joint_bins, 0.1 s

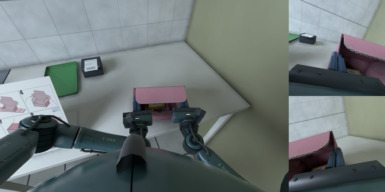R joints -9 25 -30 109 -79 -38 96, 481 -196 945, 100 -6 4, -5 -100 -2, 2. L joints 52 12 -110 93 -41 -98 114, 479 6 941, 100 3 3, 3 -100 6, 2. Torso joints 473. Base. Head -4 49. Camera 107 -5 1397, 65 -4 -76, -6 -100 0

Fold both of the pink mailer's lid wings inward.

128 128 128 128 128 128 128 0 128 128 128 128 128 128 128 1 128 128 128 128 128 128
